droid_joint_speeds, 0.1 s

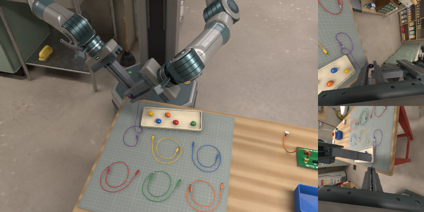R joints 70 16 -73 76 -91 57 -123, 719 112 73, 11 69 -72, -7 -72 -69, 3. L joints 68 20 -46 46 95 -92 10, 769 124 82, -11 -70 -71, -11 -70 70, 19. Torso joints 709. Camera 1413 376 768, -66 -16 -73, -24 97 0

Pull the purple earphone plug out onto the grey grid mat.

[0.26, -0.23, -0.29, -0.22, -0.20, 0.37, 0.40, 1.00, 0.05, 0.25, -0.15, 0.41, -0.26, -0.08, 0.31, 1.00, 0.000]
